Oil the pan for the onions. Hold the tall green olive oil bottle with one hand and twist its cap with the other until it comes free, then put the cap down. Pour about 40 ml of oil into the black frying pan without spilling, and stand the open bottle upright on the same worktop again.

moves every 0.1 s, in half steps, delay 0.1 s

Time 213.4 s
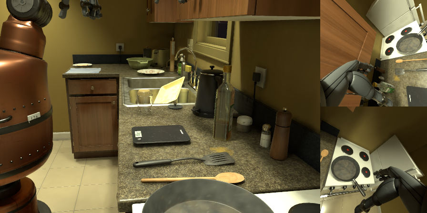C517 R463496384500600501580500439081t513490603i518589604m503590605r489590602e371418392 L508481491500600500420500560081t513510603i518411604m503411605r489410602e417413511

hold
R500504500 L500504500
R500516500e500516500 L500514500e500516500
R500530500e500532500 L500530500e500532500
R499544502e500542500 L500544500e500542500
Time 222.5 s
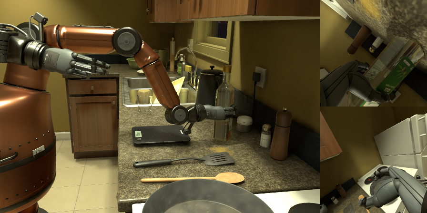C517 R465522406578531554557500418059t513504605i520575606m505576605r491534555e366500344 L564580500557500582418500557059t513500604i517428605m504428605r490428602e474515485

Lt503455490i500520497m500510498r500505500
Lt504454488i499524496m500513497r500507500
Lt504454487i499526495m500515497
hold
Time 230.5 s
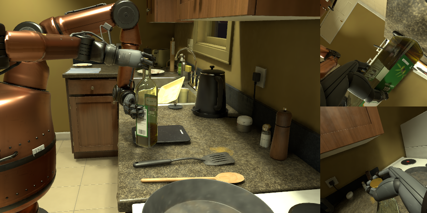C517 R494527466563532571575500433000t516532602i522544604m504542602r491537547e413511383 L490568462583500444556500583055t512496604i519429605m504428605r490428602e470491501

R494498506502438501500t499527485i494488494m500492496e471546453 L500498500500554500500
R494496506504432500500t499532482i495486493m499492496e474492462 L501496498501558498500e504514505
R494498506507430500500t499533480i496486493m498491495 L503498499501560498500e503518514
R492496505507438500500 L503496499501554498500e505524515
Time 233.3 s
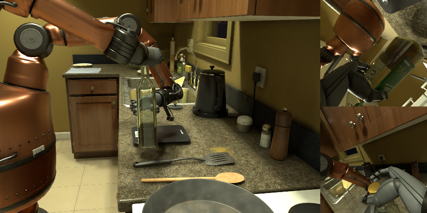C517 R489526467476535591597500526046t513510604i520568605m505569605r491534555e411483396 L489569462511500401599500511055t512496604i518429606m504428605r490427602e470504511

R498502499493538500500 L496498500501468498500t503455487m499514497
R497502501494522501500 L497498501501482498500
R502500501497516501500 L500498500500486500500
R498510506498514503500 L498498499500486500500
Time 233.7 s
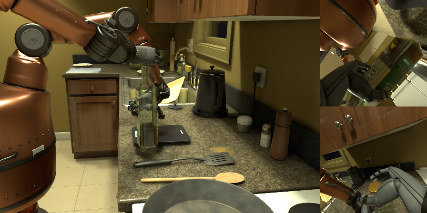C517 R490526467500539592600500501046t513510604i520569605m506569605r491534555e406479387 L489569462532500405595499532055t513496604i518429606m503428605r490428602e467498518

R493516515498512503500 L496496500500488500500
R494502506497514501500 L496496500500488500500
R500492493498516499500 L498498499502486501500
R504490493497522498500 L498498499500482500500
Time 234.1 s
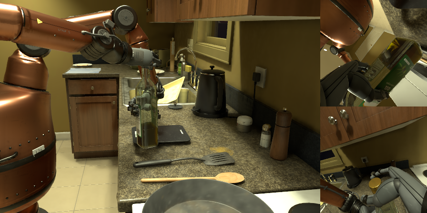C517 R490527467509540591599501490046t513510604i520569605m506569605r491534555e406497376 L489569462542500409591500542055t514496604i518429606m503428605r490428602e466496520

R501494503493536500500 L496498500500468500500
R501494503493550500500r501499500 L493498500500456500500
R502494501493558500500 L492496497500450500500
R503494499494560501500t500505500i500495500m500495500 L495496497500448500500
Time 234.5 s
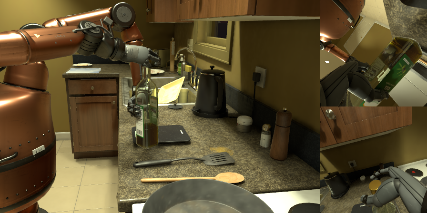C517 R492526466534544583592500461046t513510604i520569605m506569605r492534555e408514374 L490569462564500423577500564055t514496604i518429606m503428605r490428602e463494524

R502496501494558501500 L495498497500450500500
R501496503493554503500t500505500i500495500m500495500 L495498497500456500500
R501496503493548503500i500499500m500499500r499501500 L495498497500460500500
R501498503495542504500t501514498i500493499m500494499r499501498 L495498497500466500500
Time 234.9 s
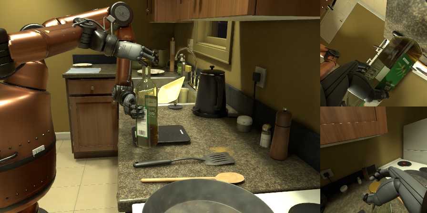C517 R493526465563548561569500428036t513515604i520563605m505564605r492533555e414514385 L490569462587500450550500587055t514496604i518429606m503428605r490428602e460493529

R499500502496526502500t502526493i499487497m499488496r500500497 L497498498500480500500
Rt504536484i498480494m499481493r500500498
Rt504531483i498482494m499483493r500500498 L498496499t499455487m501514497
R498498499500498500500t502525486i499487496m499482493r500500498
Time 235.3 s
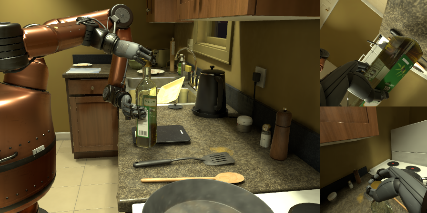C517 R494526465571550549557500418005t516534600i518548601m505555603r492534552e417512393 L490569462592501462538500592055t514496604i518429606m503428605r490428602e460495530

R499498502502484501500i499491497r500501498 L500496500498512499500
R498500503502470501500t500526486i499491497m500482492 L501496503498526499500
R496500502502458501500t500527484m501481491r500501498 L503498502500538500500
R494500501502450501500t500528484i499491497m501480491e472516439 L503498502500544500500
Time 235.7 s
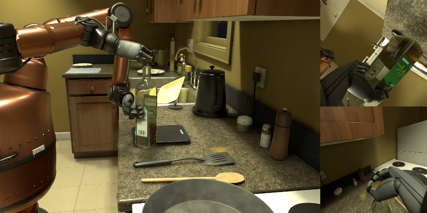C517 R494526466564550559568499427001t517535601i519544601m504553604r492537550e416512389 L489569462587500451549500587055t514496604i518429606m504428605r490428602e460494530

R494500498501444503500t499528483i498493497m500481491 L503496502500548500500
R494502498502442504500t499529483i498489495m501481490 L502496504500550500500
R494502498502442504500t498529482i497488495m501480489 L505494503501550498500
R494502498501442503500t500530481m498482490r500499499 L505496503500550500500
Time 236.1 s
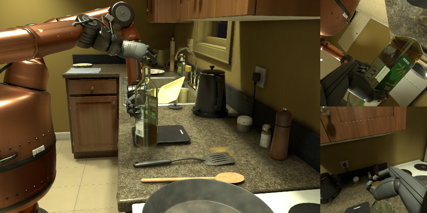C517 R492526466535550579592500460000t519536601i522543602m506549604r492538548e410513378 L489569462564500423577500564055t514496604i518429606m504428605r490428602e462493526

R495500497502448501500t500531481m498481490e486464484 L504494500500546500500
R499500494502456501500t500531480e494488494 L503496502500540500500
R499498497502460501500i493487494m497481490r500499499 L503496502500536500500
R498500499500458500500t500528481i492485493 L504496500500536500500
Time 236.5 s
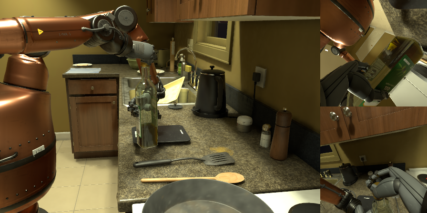C517 R490525466504550586600500495000t518544599i524545604m506543603r492537547e407508374 L489569462535501406594500535055t513496604i519429606m505428605r490427602e466497520

R496502500500450500500t501523484i492482492 L506494499499540502500
R493504500499444502500i495478490 L504494500499546502500
R493502500499442502500t503522484i495478489m499491495 L504494500499546502500
R493502500500446500500 L504494498499544502500
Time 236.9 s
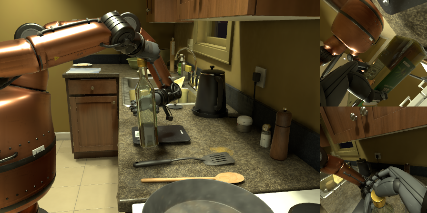C517 R489525466474550582595500530000t514548598i521544605m504535599r492536546e412519380 L489569462504501400600499504055t511495604i519429606m505427605r491426602e469503514

R493502500502452501500 L502496497499540502500t504455487r499507500
R493500500502460501500t504521485 L501496498499532502500
R494494501500476500500i495482491 L500496500499518502500
R494486501 Lt505456487m499515497
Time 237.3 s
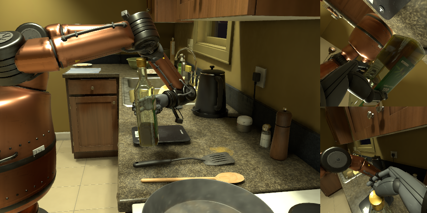C517 R488525465449550571581500558000t513549598i520543604m504534599r492536546e418518397 L489569462478501402598500478055t511495604i519428606m505427605r490426603e473511505

R496476500t503515490i496486493m500497498 L497496501
R496470500i496486493m500496498
R497468501t504519485i495484491m499494496
R499480502t505521484i495484491m499493496 Lr500507499
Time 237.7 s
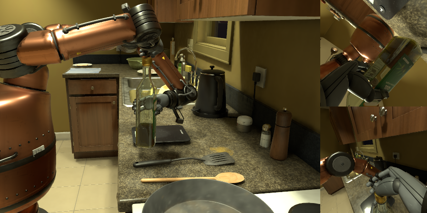C517 R487520465448550569580500560000t513549598i520541604m504534599r492536546e419515400 L489569462477501403597500477055t515495604i518428605m504428605r490428602e473512505

hold
R497498501
R498498499500504500500t504517487i496487493m500496497r500500501 L498496499499498497500
R494496498500516500500t501498500i500501499m500510503r500499503 L496496500499490494500t499455487
